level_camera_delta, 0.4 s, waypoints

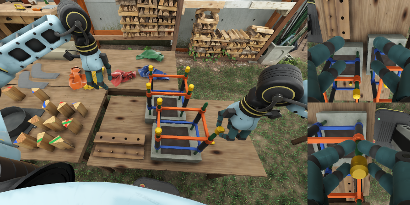R 258 394 176, 0 100 0, -5 0 -100, 1, tips 19 -11 128, 19 6 126, -19 19 130, -19 -18 130. L -206 332 357, 0 100 0, 5 0 100, 36, tips 19 26 131, 19 -26 131, -19 -26 131, -19 26 131. Base. Camera 798, 0 80 60, 100 0 0

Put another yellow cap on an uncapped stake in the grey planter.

R500519501501500502499t500500500i500500499m500488496r500512495 L500500500500500500501t500500500i500500500m500499500r500501500 B500500500
